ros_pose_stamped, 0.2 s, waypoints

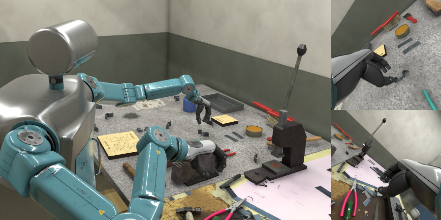R 504 -33 202, 42 20 -88, 82 34 47, 24, tips 15 27 125, 24 67 125, 7 66 125. L 527 657 74, 0 0 -100, -71 -71 0, 24, tips 15 -27 124, 24 -66 126, 7 -67 126. Base. Camera 392 -925 717, -2 94 -35, 100 3 2
right_pose: {position: {x: 0.5044, y: -0.0333, z: 0.2022}, orientation: {x: 0.537, y: 0.808, z: 0.208, w: 0.124}}
right_gripper: {position: 0.0239}
right_thumb: {thumb_x: 0.0151, thumb_y: 0.0275, thumb_z: 0.1245}
right_index: {index_x: 0.0237, index_y: 0.0667, index_z: 0.1255}
right_middle: {middle_x: 0.0066, middle_y: 0.0661, middle_z: 0.1254}
left_pose: {position: {x: 0.5267, y: 0.6567, z: 0.0737}, orientation: {x: -0.924, y: 0.383, z: 0.000, w: 0.001}}
left_gripper: {position: 0.0241}
left_thumb: {thumb_x: 0.0152, thumb_y: -0.0273, thumb_z: 0.1244}
left_index: {index_x: 0.0239, index_y: -0.0662, index_z: 0.1259}
left_middle: {middle_x: 0.0067, middle_y: -0.0666, middle_z: 0.1257}
base: {forward: 0.0000, left: 0.0000, turn_left: 0.000}

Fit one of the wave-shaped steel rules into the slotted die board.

right_pose: {position: {x: 0.5044, y: -0.0334, z: 0.2021}, orientation: {x: 0.537, y: 0.808, z: 0.208, w: 0.125}}
right_gripper: {position: 0.0234}
right_thumb: {thumb_x: 0.0152, thumb_y: 0.0275, thumb_z: 0.1246}
right_index: {index_x: 0.0237, index_y: 0.0665, index_z: 0.1251}
right_middle: {middle_x: 0.0066, middle_y: 0.0653, middle_z: 0.1250}
left_pose: {position: {x: 0.5299, y: 0.6503, z: 0.0637}, orientation: {x: -0.926, y: 0.379, z: 0.000, w: 0.001}}
left_gripper: {position: 0.0243}
left_thumb: {thumb_x: 0.0151, thumb_y: -0.0269, thumb_z: 0.1245}
left_index: {index_x: 0.0243, index_y: -0.0666, index_z: 0.1262}
left_middle: {middle_x: 0.0067, middle_y: -0.0667, middle_z: 0.1257}
base: {forward: 0.0000, left: 0.0001, turn_left: 0.000}
